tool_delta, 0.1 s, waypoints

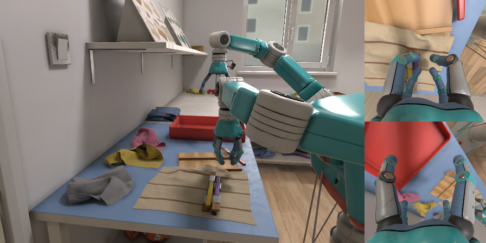R 154 142 1100, 0 100 0, -17 0 -98, 126, tips 0 -73 123, 72 0 123, 0 72 123, -72 0 123. L 137 299 722, 0 100 -1, 74 0 67, 29, tips 0 21 123, 21 0 123, 0 -21 123, -22 0 123. Base. Camera 371, 0 24 97, 100 0 0

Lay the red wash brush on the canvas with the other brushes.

R500500500 L529552503500500486502t500501500i501500500m500500500r500500500
